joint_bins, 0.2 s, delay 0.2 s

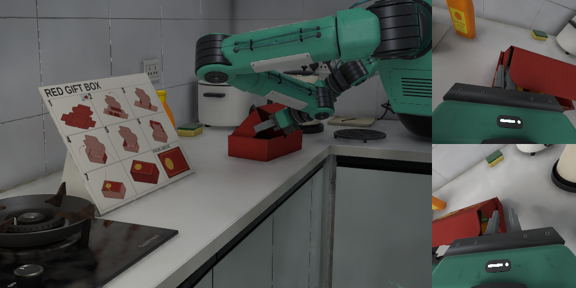R joints 76 49 -100 134 14 -76 102, 546 -153 132, 80 12 -58, 3 -99 -16, 22. L joints 81 24 -118 125 6 -102 124, 539 83 96, 90 10 -41, 15 -99 8, 2. Torso joints 624. Base. Camera -483 1498 400, 63 -75 -20, -77 -64 0

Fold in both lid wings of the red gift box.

149 129 127 104 203 157 87 52 128 128 128 128 128 128 128 0 127 128 128 128
